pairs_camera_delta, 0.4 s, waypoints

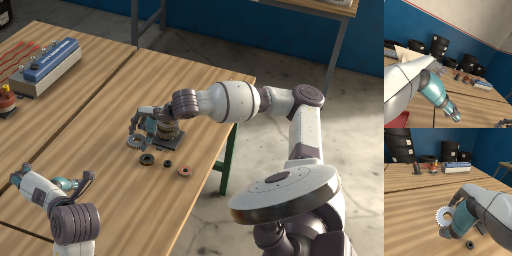R -189 38 1736, -42 82 39, -52 -57 64, 44, tips 21 14 153, 22 102 155, 9 55 79. L -352 123 1243, -1 -12 99, 97 26 4, 119, tips 21 13 152, 30 -130 154, 6 -130 154. Camera 1293, 7 -78 -62

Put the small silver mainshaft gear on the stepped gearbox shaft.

R: position x=+47 y=-78 z=+52 rotation rx=-0.8 ry=+9.4 rz=+7.2 grip=-15 thumb thumb_x=+3 thumb_y=+39 thumb_z=-8 index index_x=+5 index_y=-38 index_z=-8 middle middle_x=+0 middle_y=+0 middle_z=+0 | L: position x=+0 y=+0 z=+0
